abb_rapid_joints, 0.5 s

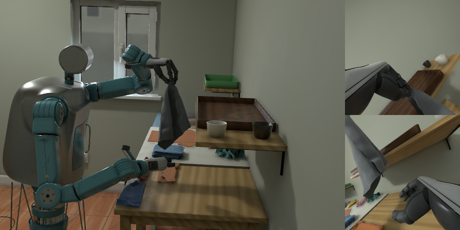R joints 14 22 -2 116 72 -48 26, 515 -127 159, 12 93 -34, 98 -5 20, 38, tips 15 20 124, 21 73 125, 4 74 125. L joints 110 11 -57 105 39 -92 58, 545 -45 486, 54 -21 -81, -76 29 -58, 0, tips 15 -35 126, 22 -48 125, 5 -46 124. Torso joints 225. Base. Camera 614 -1772 710, -4 98 -21, 100 4 4
T_ROB_R: MoveAbsJ [14.3,22.0,-2.0,115.9,72.4,-47.7,26.1], vmax, fine, tool0;
T_ROB_R: g_MoveTo 38.2;
T_ROB_R: Set_thumb [14.9,20.2,124.0];
T_ROB_R: Set_index [20.7,73.0,125.4];
T_ROB_R: Set_middle [4.1,73.8,125.2];
T_ROB_L: MoveAbsJ [110.4,10.8,-56.6,104.7,39.0,-91.5,58.1], vmax, fine, tool0;
T_ROB_L: g_MoveTo 0.0;
T_ROB_L: Set_thumb [15.0,-35.1,125.5];
T_ROB_L: Set_index [21.9,-47.6,124.8];
T_ROB_L: Set_middle [4.6,-46.3,124.2];
Set_torso [224.6];
Set_base [0.0,0.0,0.0];

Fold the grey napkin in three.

T_ROB_R: MoveAbsJ [11.6,19.1,-2.5,117.7,72.5,-44.0,23.8], vmax, fine, tool0;
T_ROB_R: g_MoveTo 38.3;
T_ROB_R: Set_thumb [15.0,20.7,124.0];
T_ROB_R: Set_index [20.7,72.5,125.3];
T_ROB_R: Set_middle [4.1,73.1,125.1];
T_ROB_L: MoveAbsJ [114.3,6.1,-55.7,98.3,38.1,-90.9,57.0], vmax, fine, tool0;
T_ROB_L: Set_thumb [17.9,-61.7,115.5];
T_ROB_L: Set_index [18.9,-32.8,118.2];
T_ROB_L: Set_middle [5.1,-41.5,121.1];
